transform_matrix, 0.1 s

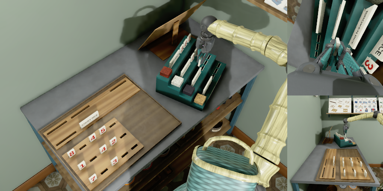R 769 -568 162, 0 1 -100, 87 49 1, 8. Base. Camera -47 294 1337, 52 -31 -80, -52 -85 0
matrix: -0.490 0.872 0.004 0.769 0.872 0.490 0.010 -0.568 0.007 0.009 -1.000 0.162; gripper: 0.008
base: 0.000 0.000 0.000

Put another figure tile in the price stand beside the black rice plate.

matrix: -0.501 0.865 0.007 0.775 0.865 0.501 0.000 -0.594 -0.004 0.006 -1.000 0.145; gripper: 0.000
